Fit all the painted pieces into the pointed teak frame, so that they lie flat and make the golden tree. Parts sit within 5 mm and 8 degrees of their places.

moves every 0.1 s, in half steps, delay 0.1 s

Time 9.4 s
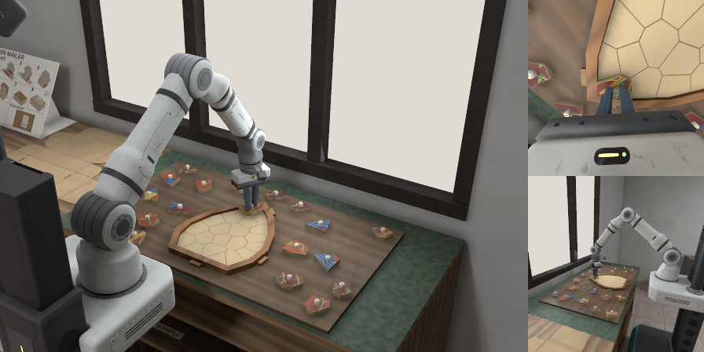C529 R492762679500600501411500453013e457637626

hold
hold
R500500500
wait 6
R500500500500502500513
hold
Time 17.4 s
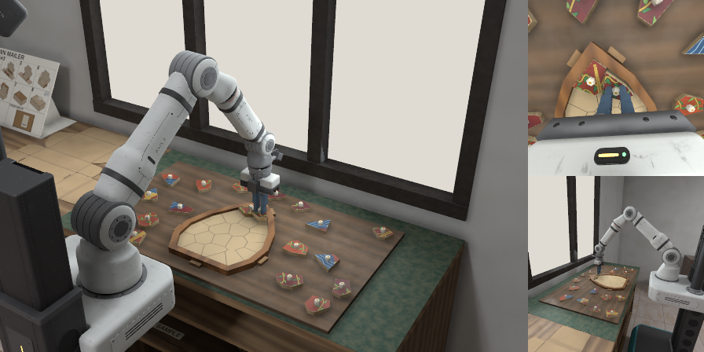C529 R499761669500600501585500447013e460634621

R500512500
R502510501
R501510502
R503506503
hold
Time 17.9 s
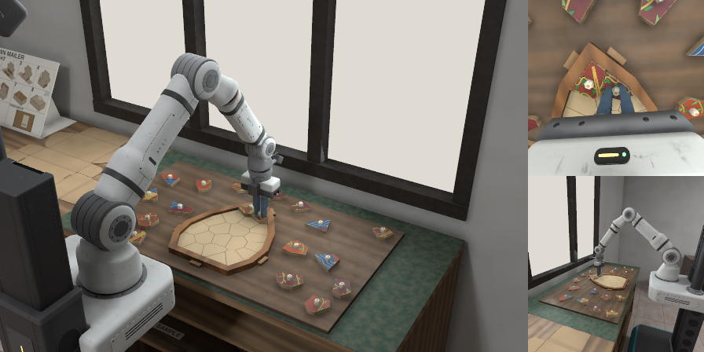C529 R499764670500600501585500447013e461636622

R500500500
hold
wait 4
R500500500500500500513
hold
hold
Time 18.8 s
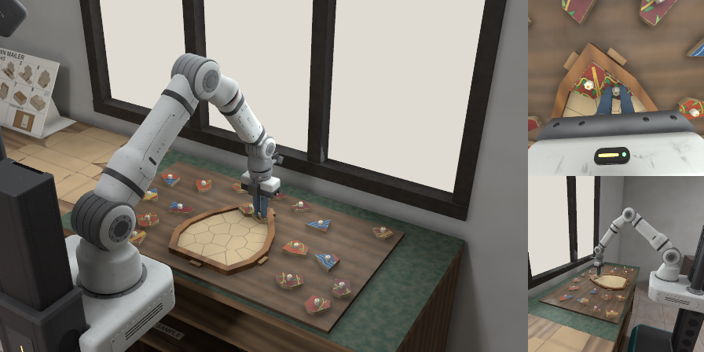C529 R500764670500600501585500447014e461636622

hold
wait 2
R500496500
R500488500
R498476499
R490460499
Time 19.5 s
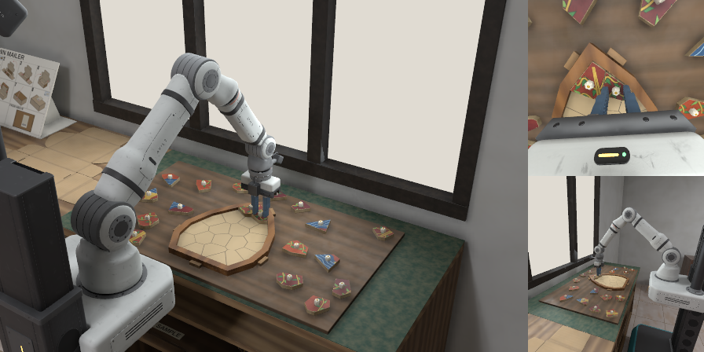C529 R500763670500600501585500447026e461636622

R473454499
R444464500
R412482497
R385494496
R367496496
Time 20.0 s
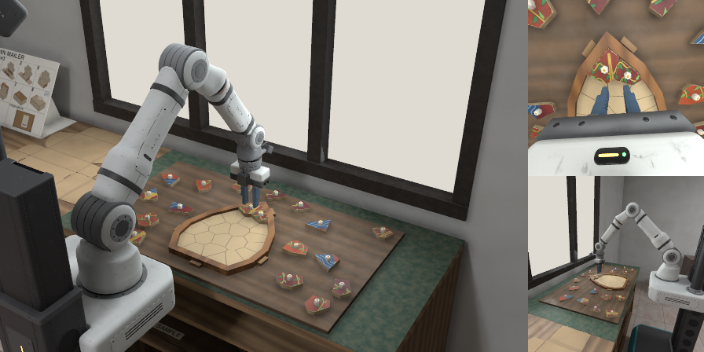C529 R489755670500600501585500447026e453628619

R358498495
R358500497
R358500495
R358498497500502500500
R356498497
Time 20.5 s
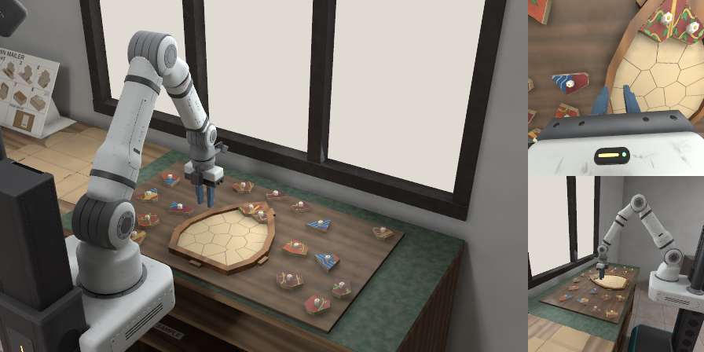C529 R455755669501600501585500447026e435621620

R358502497
R367508496
R385516496
R416528498
R447534498
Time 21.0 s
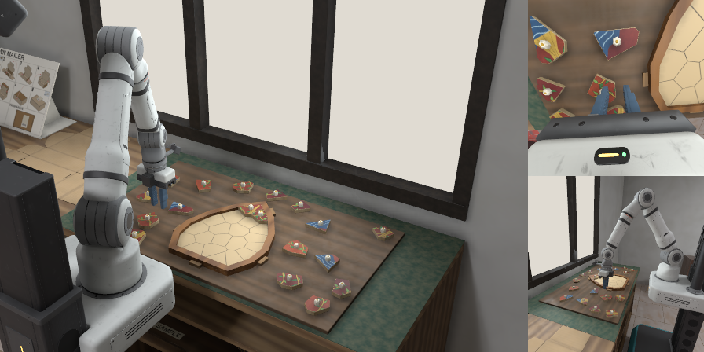C529 R421756668501600501584499446026e416619621

R473528499
R490516499
hold
hold
R500500500
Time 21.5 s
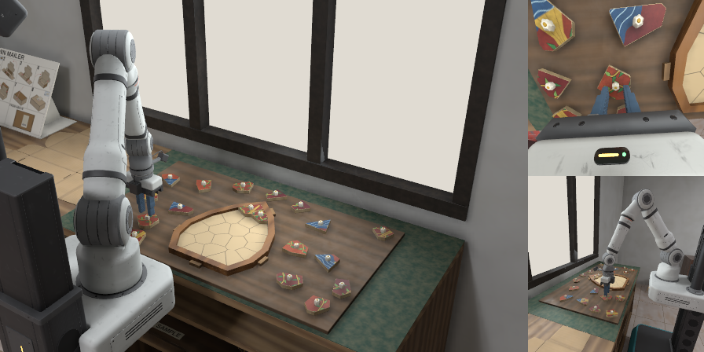C529 R414762668501600501584500446026e412622625

hold
R500502500
R500508500499502502500
R502518501
R502524501500502500500
R500522500500502500480
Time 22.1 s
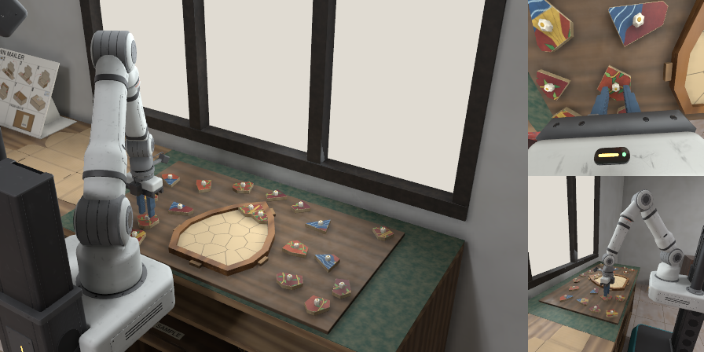C529 R414763668500600501584501445026e413623626

R498512499
R500504500
hold
hold
R500494500
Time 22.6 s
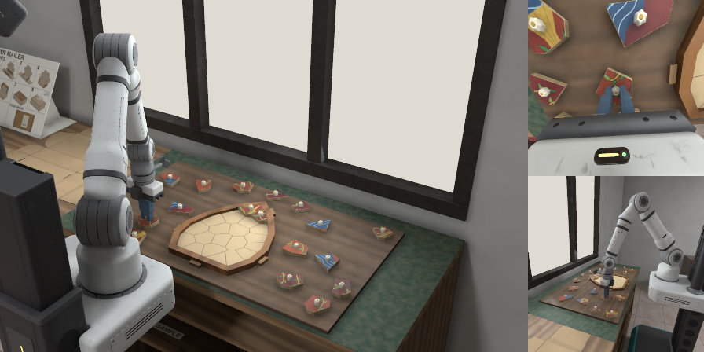C529 R414766668500600501583501445013e413625629

R502484501
R515464500
R534444503
R567436505500498500500
R599442508
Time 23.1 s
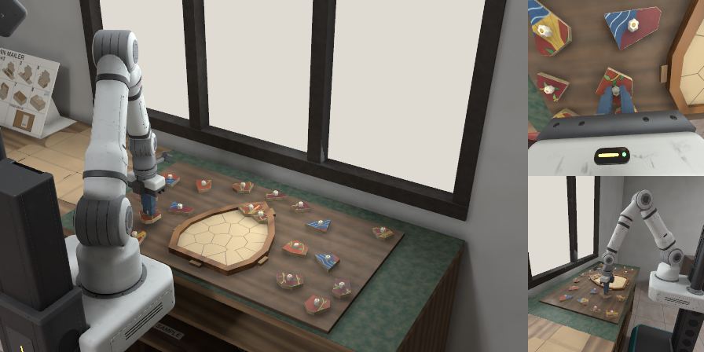C529 R417760668500600501583501445013e415621624

R626462509
R640482510
R644498509501498498500
R646502510
R641506508501498498500
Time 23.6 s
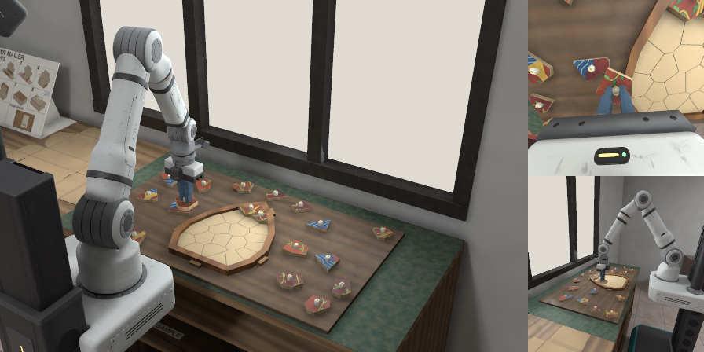C529 R447751670499600501584501446013e431619618

R632514508
R606526507
R573536505499498498500
R539534502
R516526500
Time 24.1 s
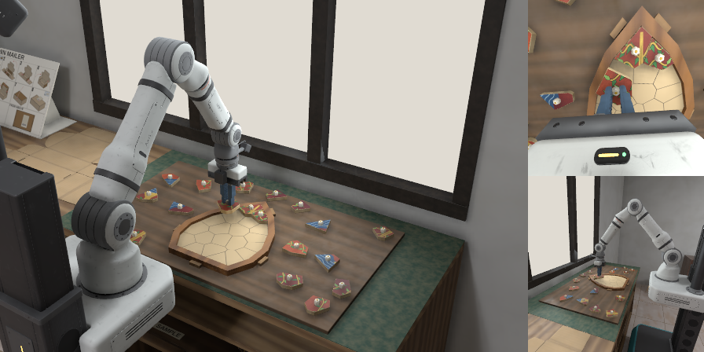C529 R476756672500600501585501447013e447626621

R504512501
hold
hold
hold
hold
R500504500
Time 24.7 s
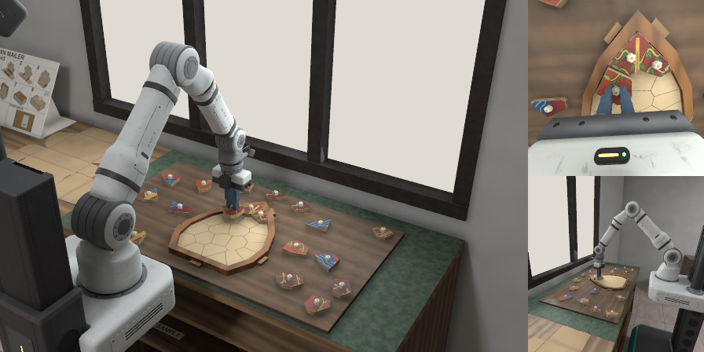C529 R478759672501600501585500447013e449629623

R498508499
R498512499
R498512499
R500512500
R500512500
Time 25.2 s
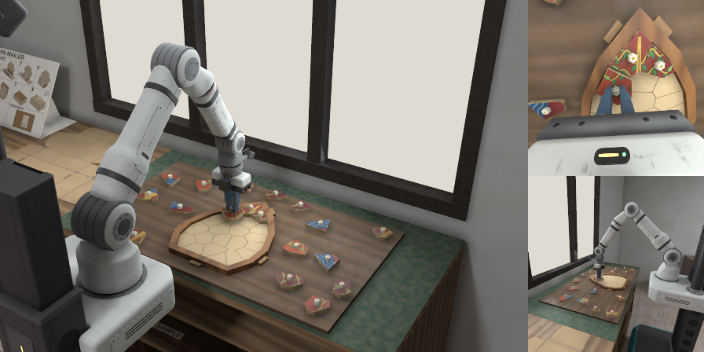C529 R478761672500600500585500447013e449630624

R499510502
R501508504
R501506504
hold
R500502500502500501500
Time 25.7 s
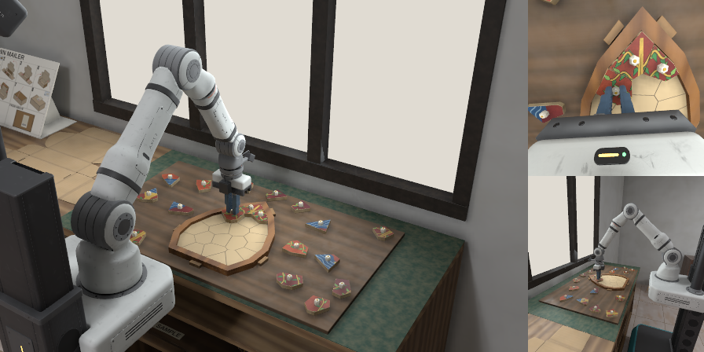C529 R478764673500600501585500447013e450632625

hold
hold
R500502500500500500513
hold
hold
R500500500
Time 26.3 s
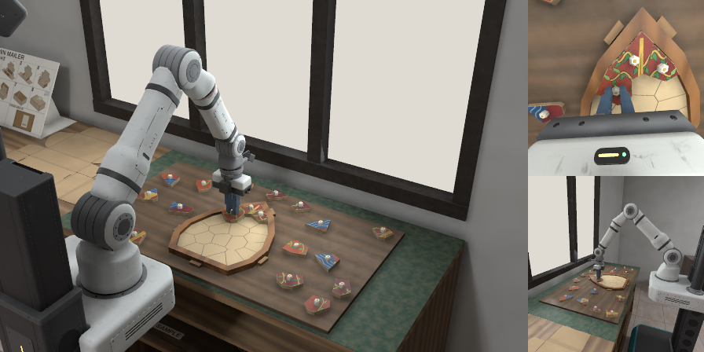C529 R478764673500600501585500447018e450632625

hold
hold
R500496500
R500488500
R498476501
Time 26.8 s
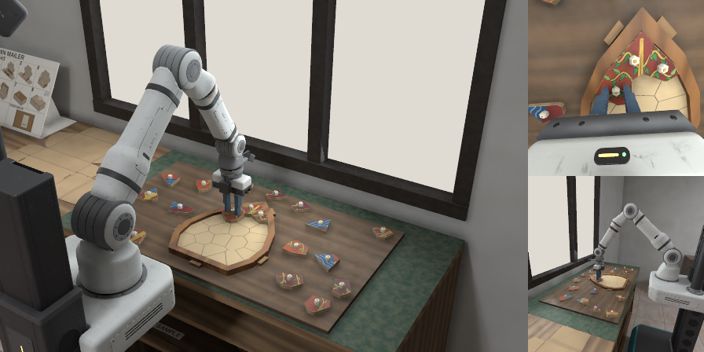C529 R478763673500600501585500447026e450632625

R489460501500498500500
R474454505500496500500
R442464509500490500500
R411480514500486500500
R383492521500482500500
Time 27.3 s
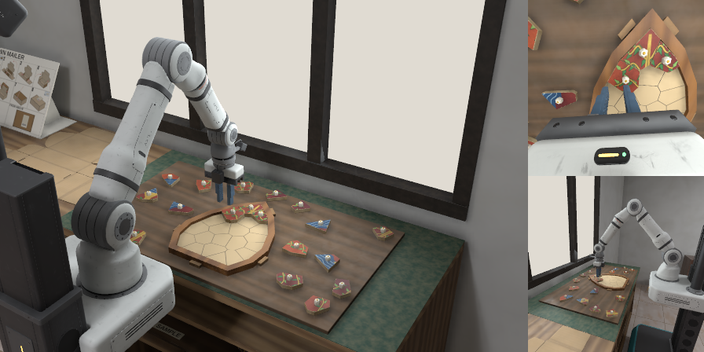C529 R470755674500600501587500451026e445626622

R368498523499480502500
R359500523499478502500
R358500522500480500500
R358500522500480500500
R357500524499478502500
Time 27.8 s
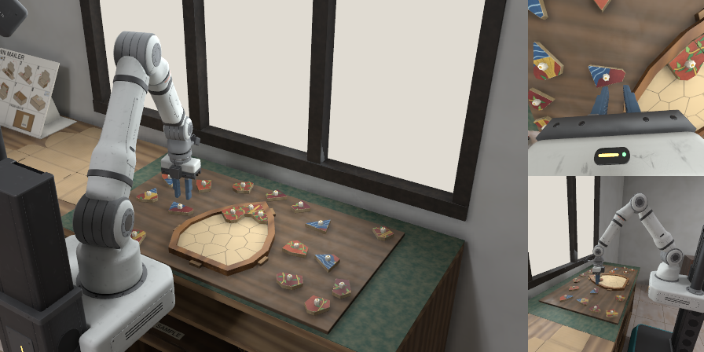C529 R436754680501600501594500467026e427623625

R357500524499478502500
R359500525501478502500
R362502521502480501500
R373510520500482500500
R396526516499484502500
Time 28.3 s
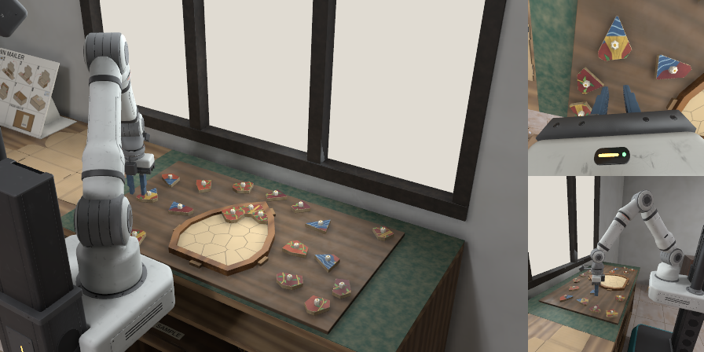C529 R401755686500600501599500485026e408624628

R426540513499488502500
R461548506
R483546502
R496532499
R500518500
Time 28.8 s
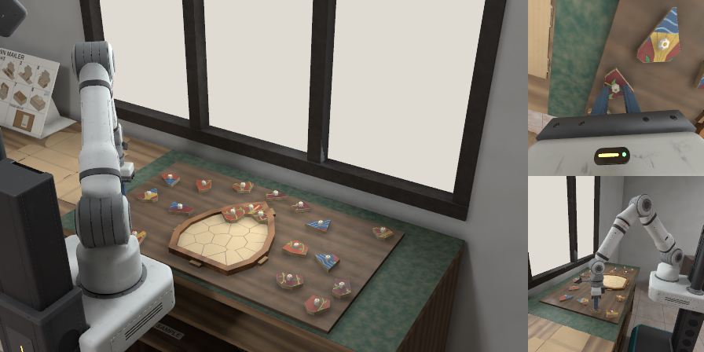C529 R388765688500600500600500492026e398632634

hold
hold
hold
R500498500500498500480
hold
hold
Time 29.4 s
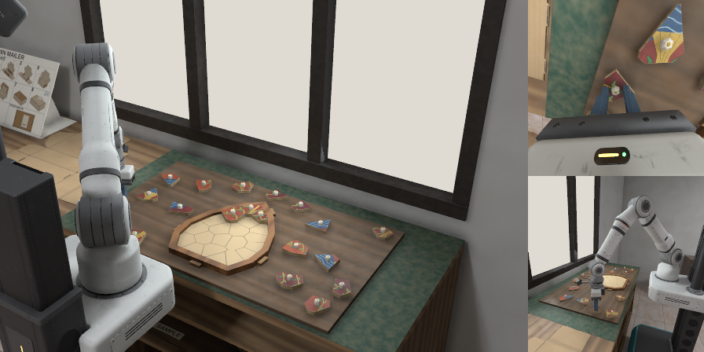C529 R388766688500600501600500492024e398633635

R500500500
hold
hold
R500498500
R502492501
R506478500500502500500
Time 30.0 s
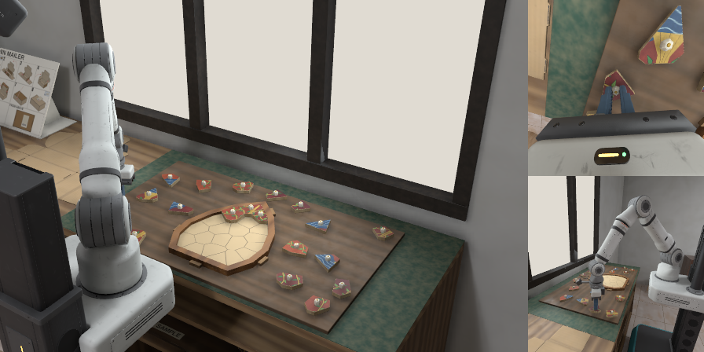C529 R388766688500600501600500492013e398633635

R520456495500504500500
R540440488500506500500
R572434478500508500500
R601444471500512500500
R621466466500514500500
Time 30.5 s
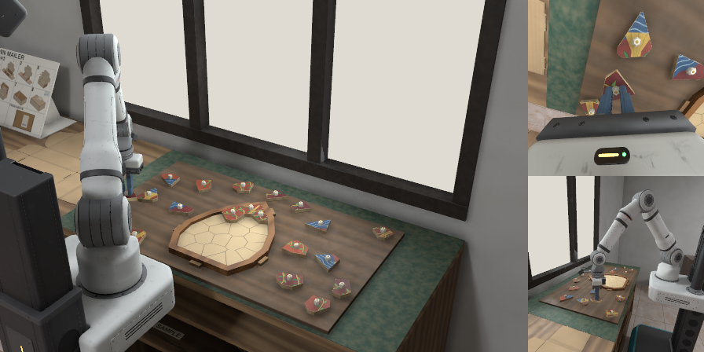C529 R398754685499600501599501488013e403625628

R630486462500516500500
R633498461498516499500
R633498459499516498500
R633500461499516498500
R634500461501516498500
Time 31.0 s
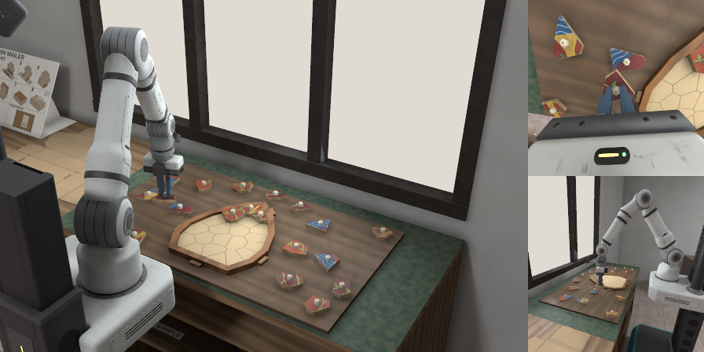C529 R431751675499600501597501474013e420619621

R634500461500516500500
R635500459501518498500
R634500461499518498500
R634500461499516498500
R634500461500516500500
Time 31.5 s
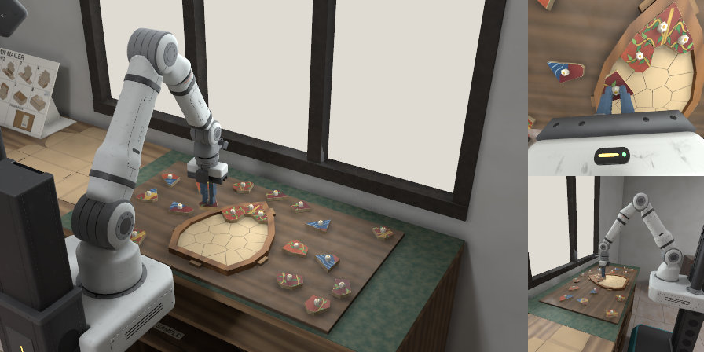C529 R464751665500600501592501460013e438619616

R633504461500516500500
R624512463501516498500
R605524470499512498500
R576534479499508498500
R549538488501506498500
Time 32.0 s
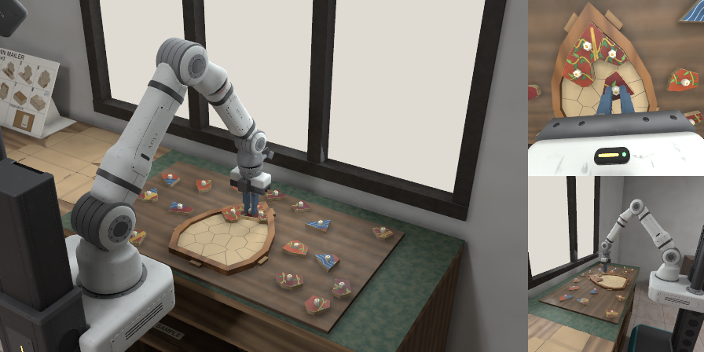C529 R494754656500600501586501449013e455623611

R522528494
R507516498
R500506500
hold
hold
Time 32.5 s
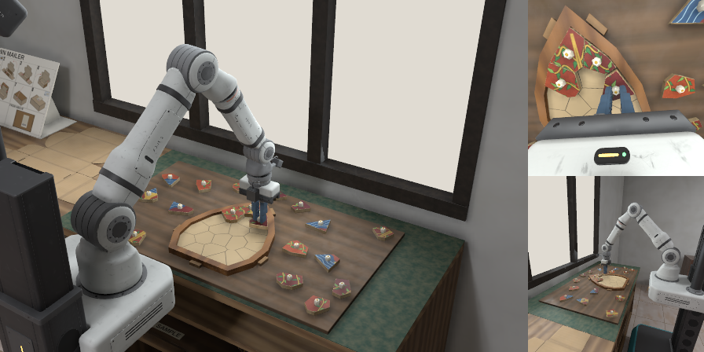C529 R499759655501600501585500447013e460628613

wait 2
R499504498
R499510498
R499512498
R501512498
R500512500
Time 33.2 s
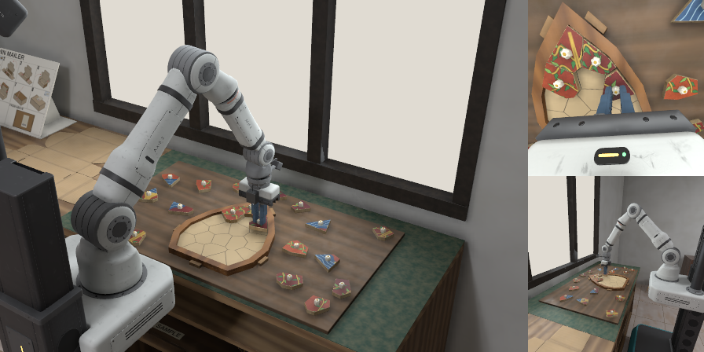C529 R499761654500600501585500447013e461629613

R500512500
R501510502
R503508503
hold
R500502500
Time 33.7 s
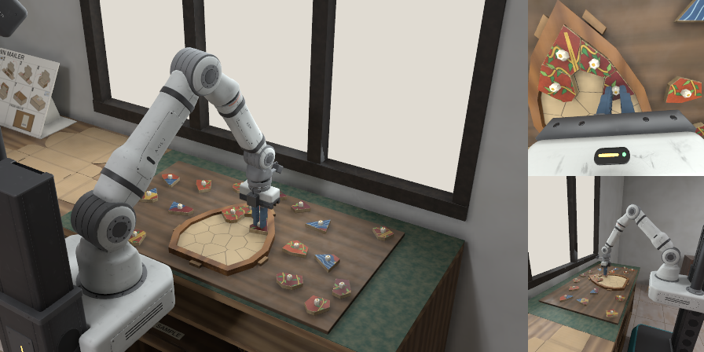C529 R499763655500600501585500447013e462631615

hold
hold
hold
R500500500499500502513
hold
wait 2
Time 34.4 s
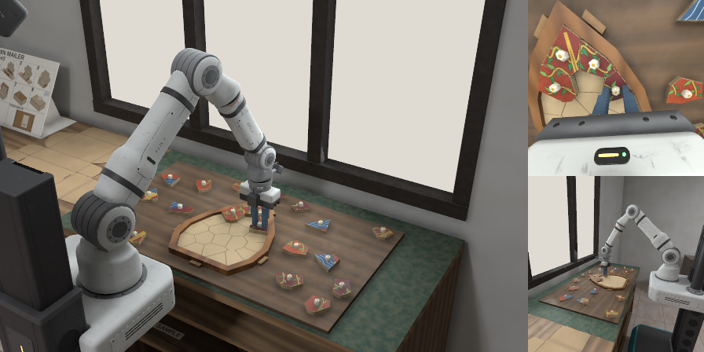C529 R499764655500600501585501447026e462631615

R500496500
R500488500
R499472502500498500500
R494456509500494500500
R483452526501486498500
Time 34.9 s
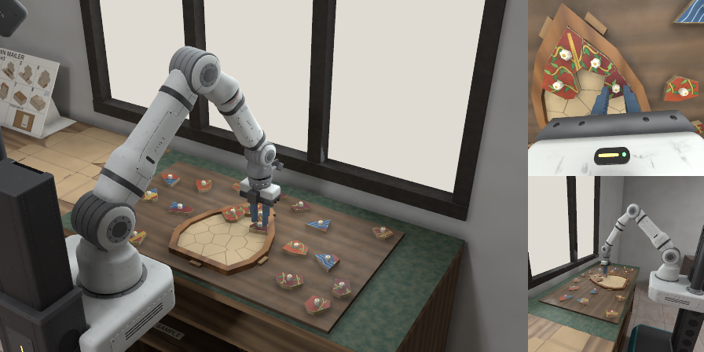C529 R499760655500600501585501448026e462630614

R465466547500476500500
R447482573500464500500
R432494592498454499500
R424498606500448500500
R419500611500444500500
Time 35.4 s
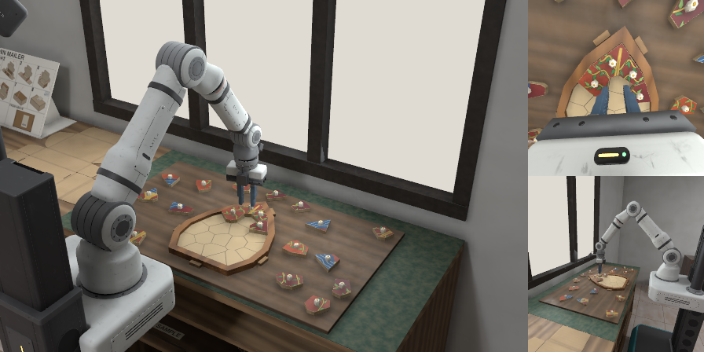C529 R487754671500600500597500474026e453628618

R419502611500444500500
R419502611500444500500
R419504611502444501500
R419506611502442501500
R422518606500446500500
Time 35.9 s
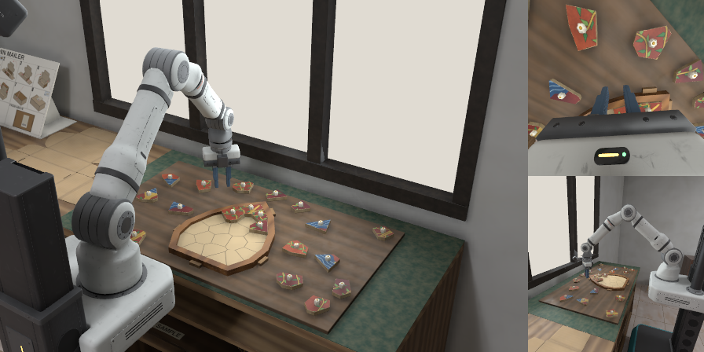C529 R467754700500600501597500523026e442636633

R429532597500450500500
R442546578501460502500
R460548556501472502500
R477540531502484501500
R490524514
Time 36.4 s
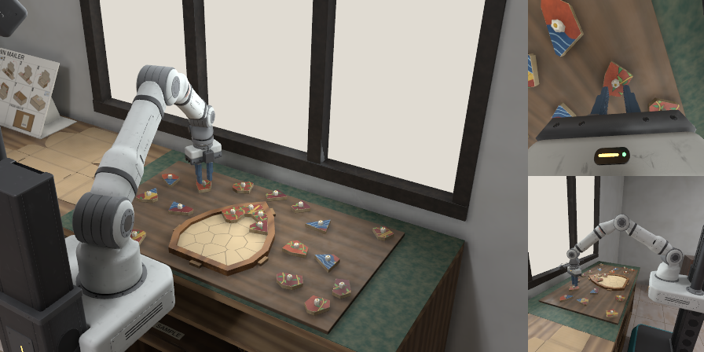C529 R453763720499600500583500556026e434652646

R497510503
R501504498500500500500
hold
hold
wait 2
R500498500500500500480
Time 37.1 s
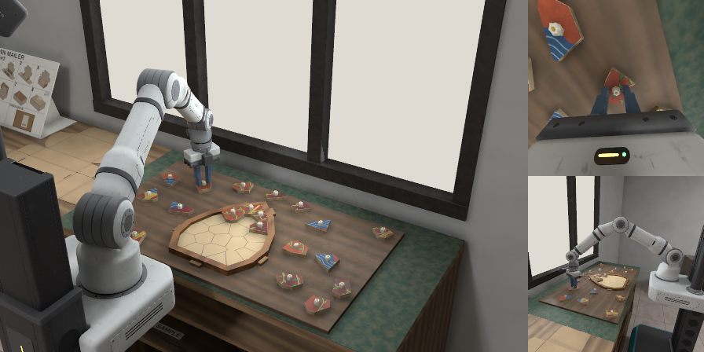C529 R452766721500600501582500557026e433655648

hold
hold
hold
hold
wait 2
R500494500
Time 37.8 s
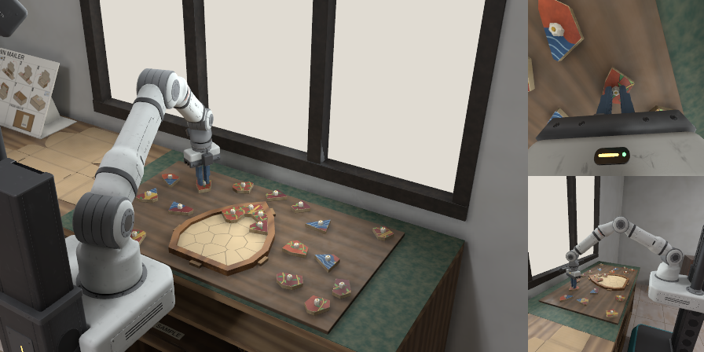C529 R452766721500600501582500557013e433654648

R501484496500502500500
R504462485500510500500
R508444469500520500500
R515440442500538500500
R521450414500554500500
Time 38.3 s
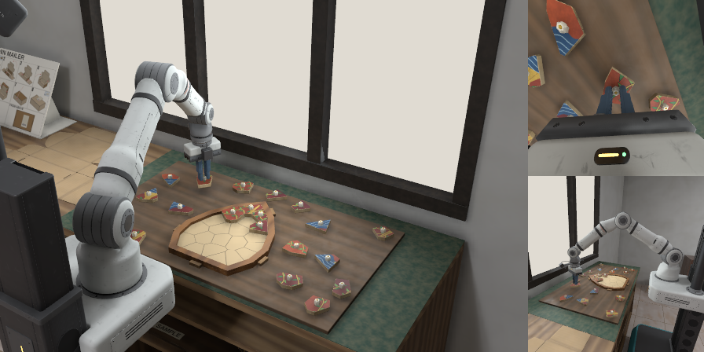C529 R453758717500600501587500549013e433649644

R525468389500568500500
R529482377500576500500
R530494371500580500500
R530500373498578501500
R528506381498574501500
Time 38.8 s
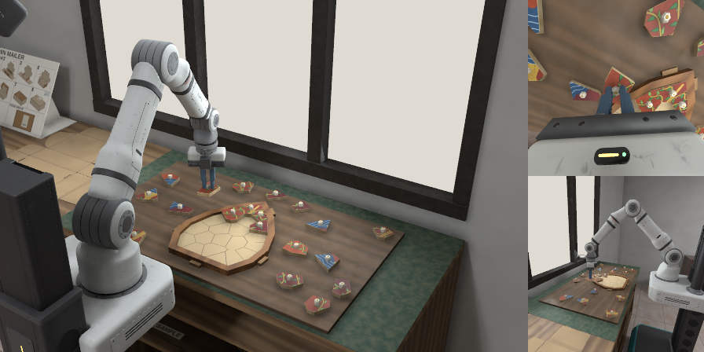C529 R459752688500600502599500489013e436629629

R525514397498564499500
R518526424500548500500
R511534449500530500500
R506528477500516500500
R502516492
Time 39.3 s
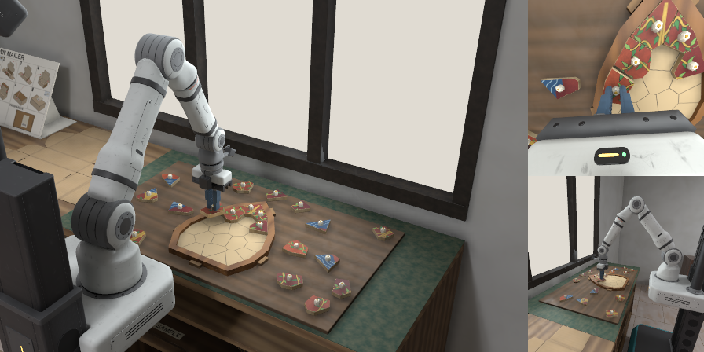C529 R464758667500600501585501448013e441623620

R501506498
hold
R500500500
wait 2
R500502500
R498506499
R498510499
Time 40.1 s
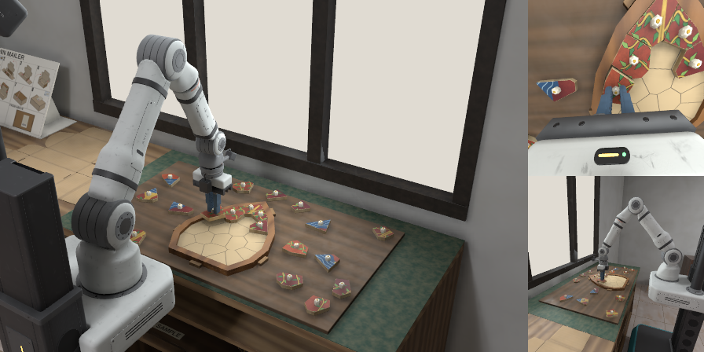C529 R464759667500600501585501447013e442624621

R500512500
R500512500
R500512500
R500512500
R501510502
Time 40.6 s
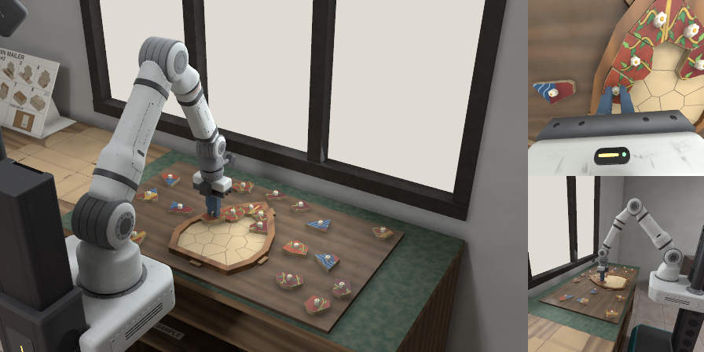C529 R464762667500600501585501447013e442626623

R503508505
hold
hold
R500500500
hold
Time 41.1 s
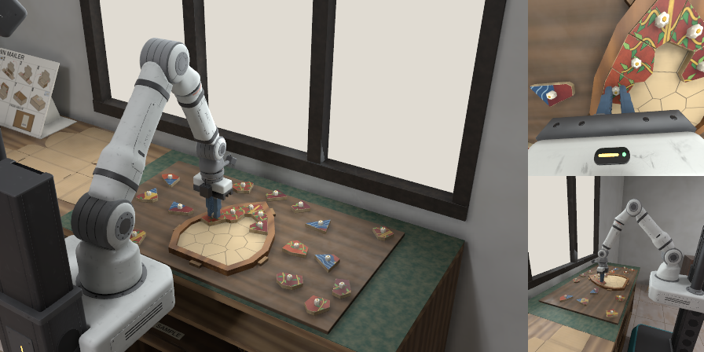C529 R464764667500600501585501447013e443627624

hold
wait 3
R500500500500500500513
hold
hold
hold
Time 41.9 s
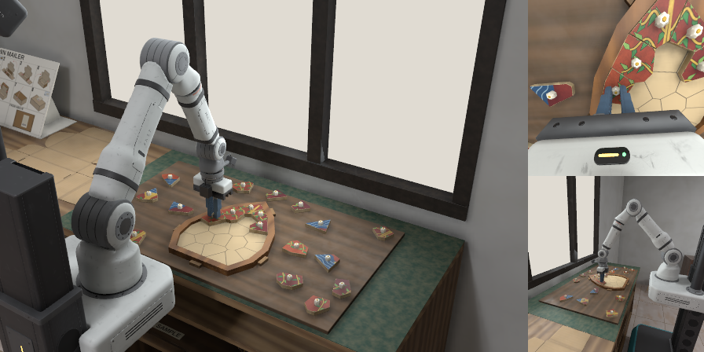C529 R464764667500600501585501447018e443627624

hold
hold
R500496500
R500486500
R501472498
R503454497
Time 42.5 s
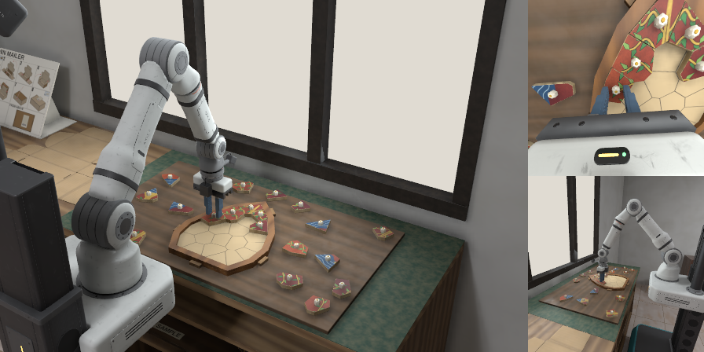C529 R464762667500600501585501447026e443627623

R516452488500498500500
R535466470500494500500
R560486448498490499500
R582496427498486499500
R600498413500482500500
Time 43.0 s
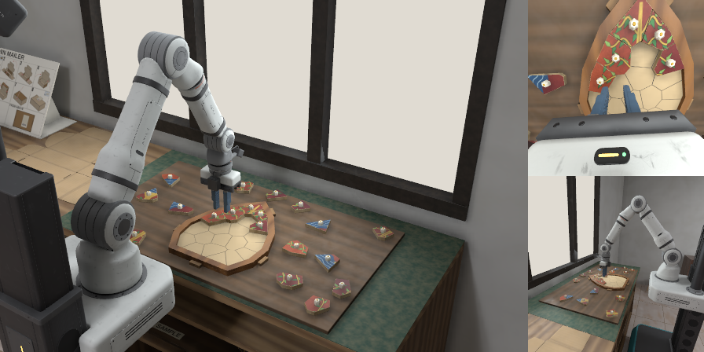C529 R473754660500600501587500451026e444621616

R608498405500480500500
R611500403500480500500
R611500403498480499500
R611500401498482499500
R611500401499482498500
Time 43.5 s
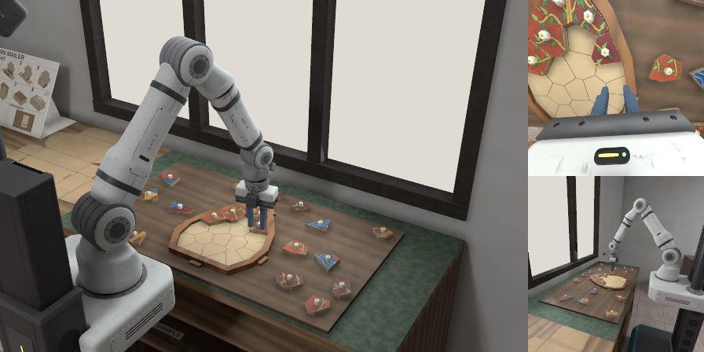C529 R500754636500600501594501467026e458620603

R611502403501480498500
R611500403501480498500
R611502401498480499500
R611500401498480499500
R611502403498480499500
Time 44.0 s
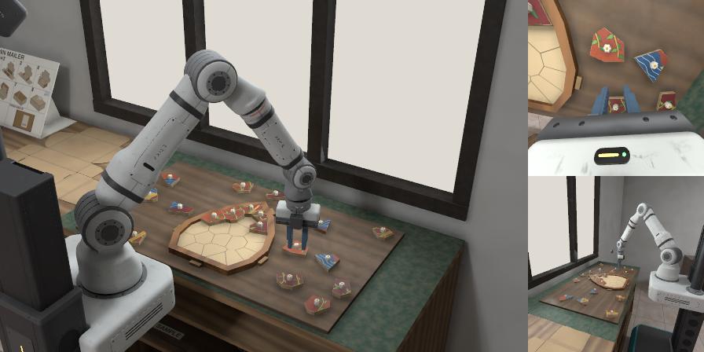C529 R527754611500600501599500483026e473624589

R608504407499482498500
R597514416499484498500
R578528432501486498500
R554542452500490500500
R529550475
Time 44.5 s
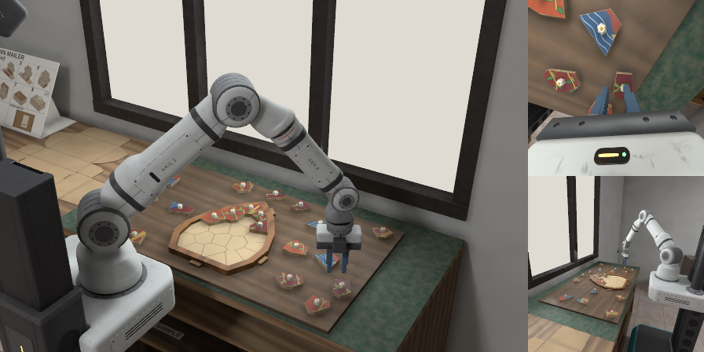C529 R551758590500600501600500497026e486633577

R511544490
R502530499
R500514500
hold
hold
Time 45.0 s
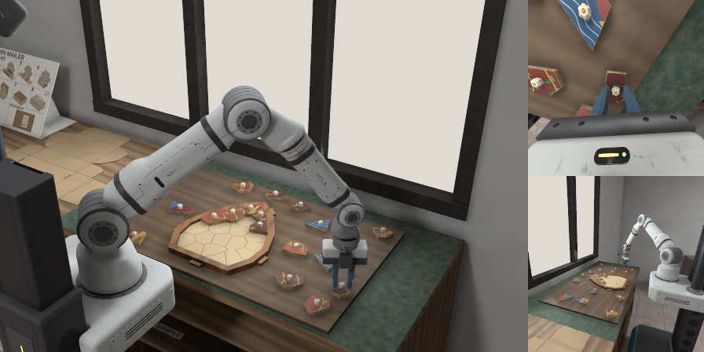C529 R553766588500600501600500498026e492640576

hold
R500500500500498500480
hold
hold
hold
hold
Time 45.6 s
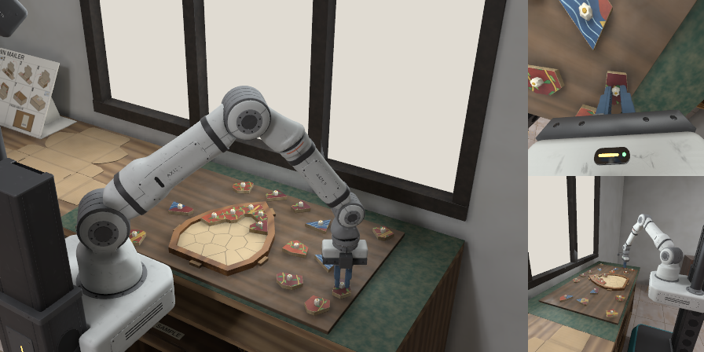C529 R553766588500600501600500499014e492640576

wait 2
R500492500
R497480503500502500500
R486458513500512500500
R472440528500524500500
R447436552500542500500
